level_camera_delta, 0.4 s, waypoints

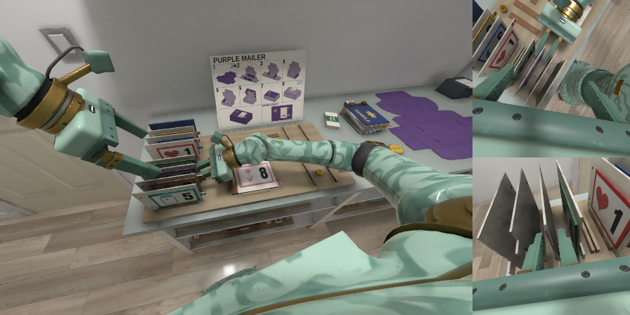R -134 416 269, -90 41 -14, -17 -4 98, 21. L -183 238 210, 40 88 24, 51 0 -86, 110. Base. Head -21 51. Camera 505, 0 78 63, 100 0 0

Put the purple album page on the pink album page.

R501499500500500500479 B500500500
